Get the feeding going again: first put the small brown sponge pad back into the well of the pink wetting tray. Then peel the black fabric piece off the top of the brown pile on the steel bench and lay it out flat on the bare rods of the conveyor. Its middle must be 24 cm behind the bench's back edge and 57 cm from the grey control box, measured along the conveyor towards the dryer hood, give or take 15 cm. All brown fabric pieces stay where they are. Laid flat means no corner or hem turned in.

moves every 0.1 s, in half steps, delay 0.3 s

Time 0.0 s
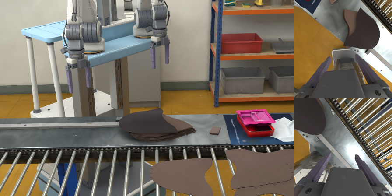C523 R420658658500600500429500429080e422533699 L508652712500600500430500429080e496534761

hold
R500500500498504501500 L506504495499498498500
R500500500500508503500 L519512485499496498500
R499500498497518505500 L540528467496490495500
R497500500495528509500 L563544448496486493500
R496500498492538512500 L582558433494480489500
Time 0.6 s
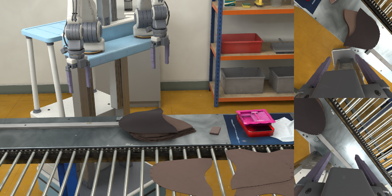C523 R420658658500600500429500430080e422533699 L508652712500600500430500429080e497535761

R496498498491544515500 L596566424493478488500
R496498498491546515500 L600570420491476486500
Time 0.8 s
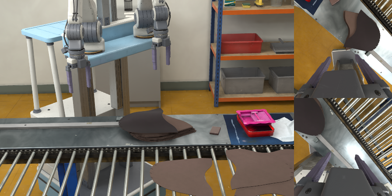C523 R420658658498600499426498433080e423533699 L511654709501600499432500427080e499537757

R497498500491548515500 L602570419491476486500
R497500500491548515500 L602572416491476486500
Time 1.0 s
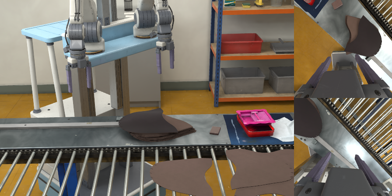C523 R419658658493600497417493444080e424533700 L520660702505600498437501422080e502541750

R496500501491548515500 L602572416491476486500
R494500499491548515500 L603572418490476488500
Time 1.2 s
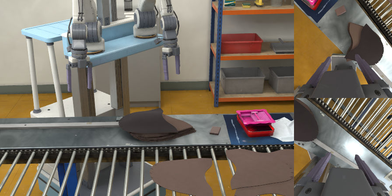C523 R419658658489599496411488455080e425533700 L528666696509600496442502418080e506546744

R494498499491548515500 L603570418490476488500
R494498499491548515500 L603570418490476488500
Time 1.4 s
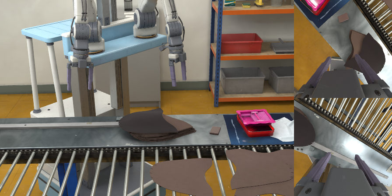C523 R419658658484599495407484467080e426533700 L536671689512599495448502415080e510553738

R496498501491548515500 L602572419491476486500
R496500501491548515500 L599576422491478486500
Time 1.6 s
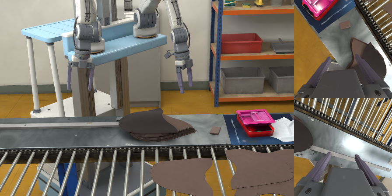C523 R418658658481598496405480477080e427533699 L541676684515599494452502412080e514560733

R496498501491546515500 L594580425493482488500
R497500500493540514500 L579572438495486491500
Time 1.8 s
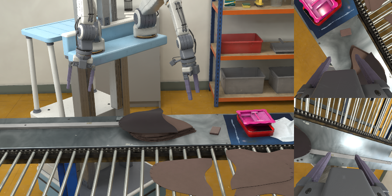C523 R418657658476597496404476490080e428533698 L550681678518598493458501409080e518568728

R498498501495530509500 L558558455
R498500501498520507500 L536538471
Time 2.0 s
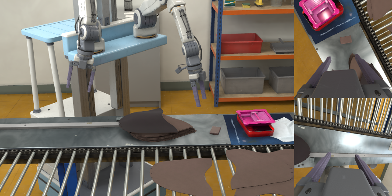C523 R418657658472596497404472503080e429534697 L557687672522597492464501407080e521577724

R498500501498512504500 L519522482497498497500
R498500501 L510512490
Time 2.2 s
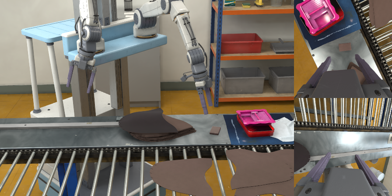C523 R417657658468595499406469514080e430534696 L564693667525597492467500406080e524586722

hold
L502502499
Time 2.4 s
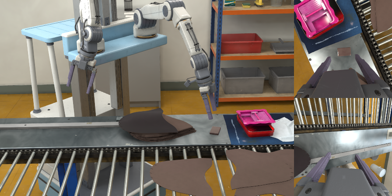C523 R417657658467594500407467519080e431535695 L566696664525596492468500405080e525589721

hold
hold
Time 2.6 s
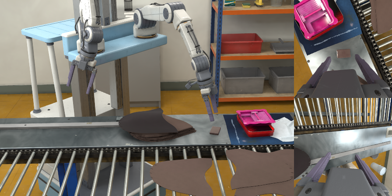C523 R417657658466594500408467520080e431535695 L567697664526596491469500405080e525590721

L502512499
L503526497500500497500
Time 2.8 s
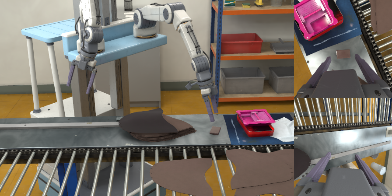C523 R417657658466594500408467521080e431535695 L567697664526596491469500405080e525590721

L506550498499502496500
L506566495498502494500
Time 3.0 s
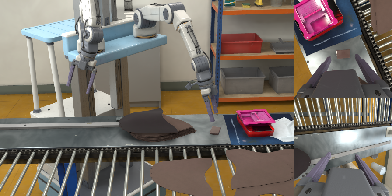C523 R417657658466594500408467520080e431535695 L567698663526596491469500405080e525590721

L505574496
L503570497
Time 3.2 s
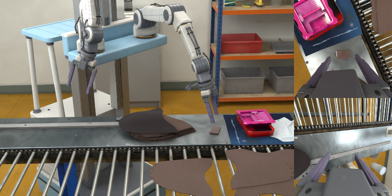C523 R417657658466594500408467520080e431535695 L568700663527596491468500405080e525593720

L502554499
L502538499
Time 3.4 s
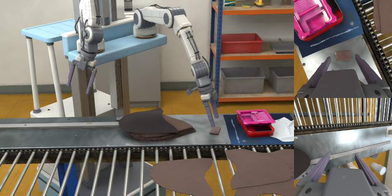C523 R417657658466594500408467520080e431535695 L568706663529595490468500405080e525598720

L502522499
hold
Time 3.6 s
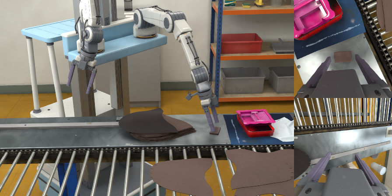C523 R417657658466594500408467520080e431535695 L568711663529595490468500405080e525602719

hold
L500500500500500500478
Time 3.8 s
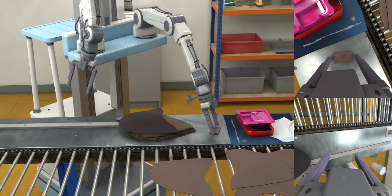C523 R417657658466594500408467520080e431535695 L568714663529595490468500405080e526605719

hold
hold
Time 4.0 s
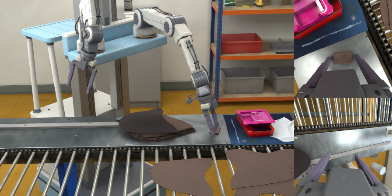C523 R417657658466594500408467520080e431535695 L568714663529595490468500405080e526605719

hold
L501498502
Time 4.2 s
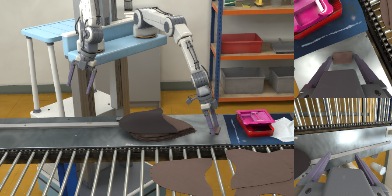C523 R417657658466594500408467520080e431535695 L568714663529595490468500405059e526605719

L503486503500498500500
L508468504500496500500
L519436505499494498500
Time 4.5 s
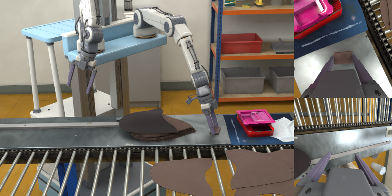C523 R417657658466594500408467520080e431535695 L568714663529595490468500405058e526605719

L535412508497488497500
L560408516498480494500
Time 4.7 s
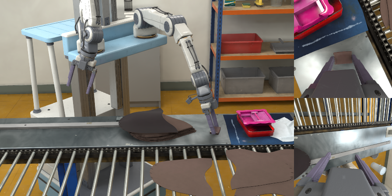C523 R417657658466594500408467520080e431535695 L569712663529595490469500405058e526603719

L586420523496470493500
L609446529495464491500
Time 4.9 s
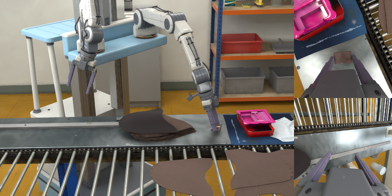C523 R417657658466594500408467520080e431535695 L571706663530595490471499404058e526599720

L625466532495460491500
L630486533495460491500
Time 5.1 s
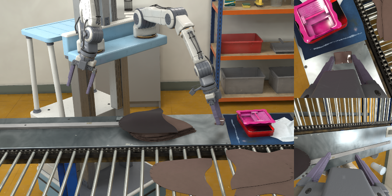C523 R417657658466594500408467520080e431535695 L577699665532594492477499403058e528595722

L628498532495464491500
L602504527496472493500
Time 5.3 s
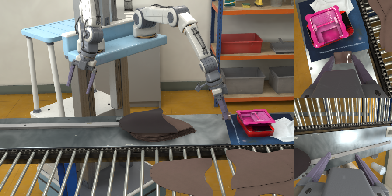C523 R417657658466594500408467520080e431535695 L586696667535593494488498401058e532596724

L573506520498480494500
L543506511
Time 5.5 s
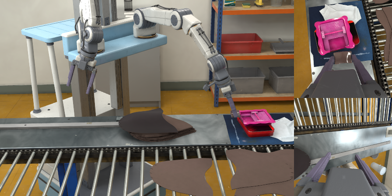C523 R417657658466594500408467520080e431535695 L596695669538593497498497400058e536601725

L525504505
L513502503499498498500
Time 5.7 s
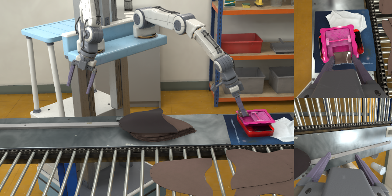C523 R417657658466594500408467520080e431535695 L604696672540592499506496400058e538607726

hold
hold
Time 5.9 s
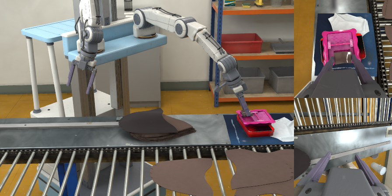C523 R417657658466594500408467520080e431535695 L606696672540592499507496400058e539610727

hold
hold
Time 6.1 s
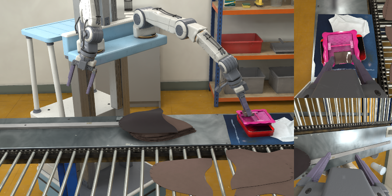C523 R417657658466594500408467520080e431535695 L606696672540592499507496400058e539611727

R506508501501500494500 L503510500
R513516503500498487494 L504520499502498499500
R524534504499496477500 L506530501
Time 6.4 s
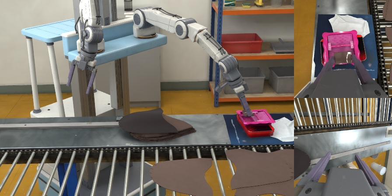C523 R417657658466594500408467520080e431535695 L606696672540591499507496400058e539610727

R536548506499492467495 L504532499
R545560507500490459500 L503530500499500498500
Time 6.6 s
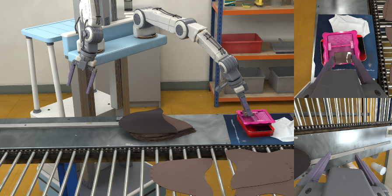C523 R418658658467594500408468520078e431535695 L607697672540591499507496400058e540612727

R549564506499490454496 L500524500499500498510
R542556504500492459500 L500514500
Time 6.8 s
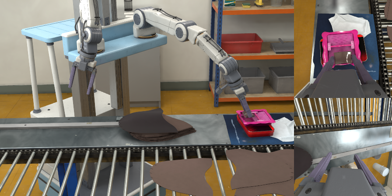C523 R419661658473596500405474519069e430535693 L607700672541591500508496400058e539617727

R534546501498492466500 L500506500
R528536500498494473500 L497490500
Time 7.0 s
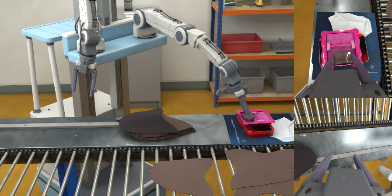C523 R423665659484599499403485516065e429537690 L607702672541591500508496400058e539619728

R525534502498494476495 L493472501
R524532504499494477500 L484444503
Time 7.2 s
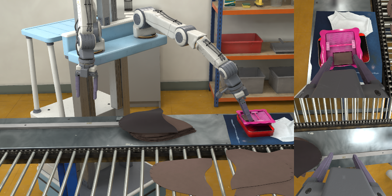C523 R427671659498600499401498514065e427539687 L607703672541591499508496400068e539620728

R523532502498494476500 L472420507
R524532504498494476500 L460404520
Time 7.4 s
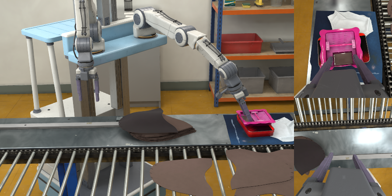C523 R429673660503600499401503513060e426540684 L607703672541591499508496400068e539617727

R525534502500494474495 L447398533
R534540503497492468500 L440402544
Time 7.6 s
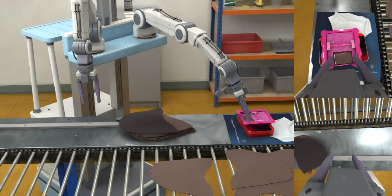C523 R431676660509600499401509511060e424542681 L606698672541591499508496400068e539608727

R541550503497490461496 L440412550
R545556502497490456500 L450432543
